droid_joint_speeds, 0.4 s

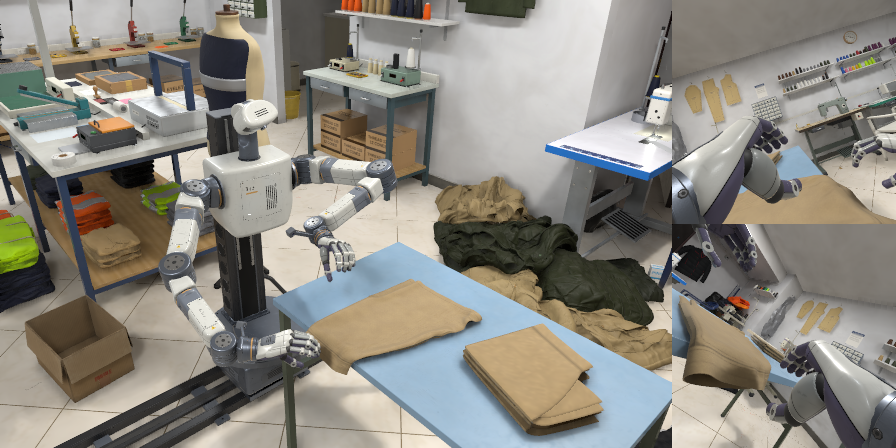R joints 70 35 -77 39 -6 54 77, 762 -213 744, 42 64 -64, 34 54 77, 56, tips 15 11 124, 21 82 126, 4 82 125, -12 83 121, -27 85 109. L joints 100 23 -111 111 -3 -74 126, 634 -34 877, 74 -35 -57, -63 -9 -77, 56, tips 15 -11 124, 21 -82 125, 4 -82 125, -13 -82 121, -27 -85 109. Torso joints 458. Base. Camera 1723 -795 1725, -73 51 -46, 58 82 0

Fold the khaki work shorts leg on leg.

[0.00, -0.05, 0.00, -0.14, 0.00, 0.13, -0.02, 0.41, 0.000, 0.000, 0.000, 0.000, 0.000, 0.000, 0.000, 0.000, 0.000, 0.000, 0.000, 0.000, 0.000, 0.000, 0.000, -0.21, -0.81, -0.03, -0.42, 0.16, -0.73, -0.29, 0.41, 0.000, 0.000, 0.000, 0.000, 0.000, 0.000, 0.000, 0.000, 0.000, 0.000, 0.000, 0.000, 0.000, 0.000, 0.000, -0.001, 0.000, 0.000, 0.000]
